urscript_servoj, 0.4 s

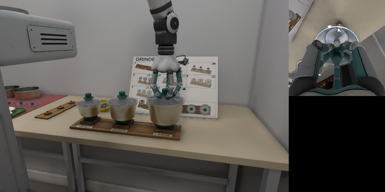R joints 36 39 113 -1 28 153, 447 -283 157, 0 -1 -100, -99 14 0, 35, tips 0 -25 146, 23 -7 146, 15 21 146, -15 21 146, -25 -7 146. Torso joints 834. Base. Camera -237 -368 346, 93 23 -27, 24 -97 -1
servoj([0.6293, 0.6886, 1.9680, -0.0121, 0.4812, 2.6626])
rq_move(199)
set_thumb([0.000, -0.025, 0.146])
set_index([0.023, -0.007, 0.146])
set_middle([0.015, 0.021, 0.146])
set_ring([-0.015, 0.021, 0.146])
set_little([-0.025, -0.007, 0.146])
set_torso([0.834])
set_base([0.000, 0.000, 0.0000])

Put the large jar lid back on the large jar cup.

servoj([0.6288, 0.7178, 1.9575, -0.0133, 0.4636, 2.6641])
rq_move(223)
set_thumb([0.000, -0.001, 0.132])
set_index([-0.010, 0.004, 0.123])
set_middle([-0.006, -0.008, 0.123])
set_ring([0.005, -0.008, 0.122])
set_little([0.008, 0.002, 0.124])
set_base([0.000, 0.000, 0.0004])
